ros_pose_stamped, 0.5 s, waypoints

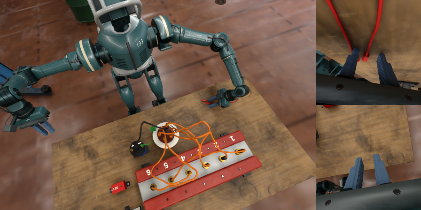R 389 -470 1100, 38 0 -92, 0 -100 -1, 20. L 442 383 816, -27 -56 -79, 90 -44 0, 35. Base. Camera 742 -35 1711, -42 9 -90, 35 93 -7
right_pose: {position: {x: 0.3892, y: -0.4704, z: 1.1001}, orientation: {x: -0.981, y: 0.002, z: -0.195, w: 0.002}}
right_gripper: {position: 0.0204}
left_pose: {position: {x: 0.4423, y: 0.3834, z: 0.8161}, orientation: {x: 0.802, y: 0.501, z: -0.275, w: 0.175}}
left_gripper: {position: 0.0348}
base: {forward: 0.0000, left: 0.0000, turn_left: 0.000}

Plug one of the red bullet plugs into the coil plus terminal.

right_pose: {position: {x: 0.3891, y: -0.4704, z: 1.1002}, orientation: {x: -0.981, y: 0.002, z: -0.195, w: 0.002}}
left_pose: {position: {x: 0.4339, y: 0.3756, z: 0.8162}, orientation: {x: 0.802, y: 0.501, z: -0.275, w: 0.175}}
left_gripper: {position: 0.0215}
base: {forward: 0.0000, left: 0.0002, turn_left: 0.000}
